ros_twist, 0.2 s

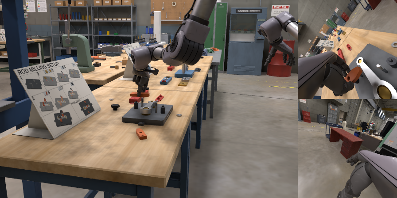R 419 -300 241, 34 -7 -94, -2 -100 7, 96, tips 15 -12 123, 26 105 124, 5 106 125, -16 106 122, -40 102 103. L 501 382 113, 19 19 -96, -85 52 -7, 22, tips 14 -26 124, 22 -63 126, 5 -63 125, -12 -42 56, -28 -40 51. Base. Camera -838 726 440, 93 -27 -25, -28 -96 0

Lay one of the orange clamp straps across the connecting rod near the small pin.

right_twist: {linear: {x: 0.000, y: 0.000, z: 0.000}, angular: {x: 0.00, y: 0.00, z: 0.00}}
right_gripper: {position: 0.096}
right_thumb: {thumb_x: 0.000, thumb_y: 0.000, thumb_z: 0.000}
right_index: {index_x: 0.000, index_y: 0.000, index_z: 0.000}
right_middle: {middle_x: 0.000, middle_y: 0.000, middle_z: 0.000}
right_ring: {ring_x: 0.000, ring_y: 0.000, ring_z: 0.000}
right_little: {little_x: 0.000, little_y: 0.000, little_z: 0.000}
left_twist: {linear: {x: 0.058, y: -0.051, z: -0.032}, angular: {x: 0.07, y: 0.18, z: 0.06}}
left_gripper: {position: 0.007}
left_thumb: {thumb_x: 0.000, thumb_y: 0.000, thumb_z: 0.000}
left_index: {index_x: 0.000, index_y: 0.000, index_z: 0.000}
left_middle: {middle_x: 0.000, middle_y: 0.000, middle_z: 0.000}
left_ring: {ring_x: 0.000, ring_y: 0.000, ring_z: 0.000}
left_little: {little_x: 0.000, little_y: 0.000, little_z: 0.000}
cmd_vel: {linear: {x: 0.000, y: 0.000}, angular: {z: 0.00}}
